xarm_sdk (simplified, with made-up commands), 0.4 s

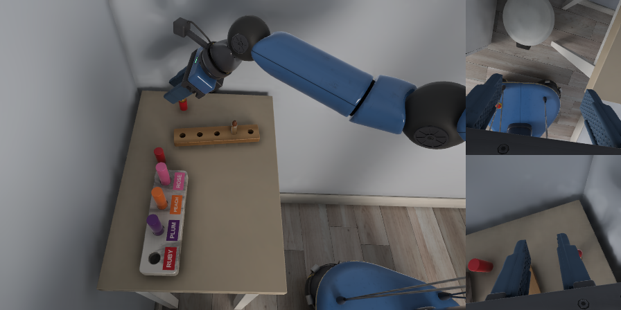R 616 -624 114, 65 -23 -72, -33 -94 0, 34. L 518 -64 130, 7 -8 -99, -10 -99 7, 94. Camera 593 -148 612, -13 -50 -86, -98 18 5
right.set_servo_cartesian([616.2, -624.2, 113.8, 179.7, -43.6, -19.1])
right.set_gripper_position(307)
left.set_servo_cartesian([518.3, -64.2, 130.1, 175.8, -4.4, -5.5])
left.set_gripper_position(850)

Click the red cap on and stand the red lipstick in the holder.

right.set_servo_cartesian([652.6, -536.8, 100.2, 180.0, -43.2, -12.2])
left.set_servo_cartesian([518.5, -63.8, 129.9, 175.7, -4.4, -5.5])
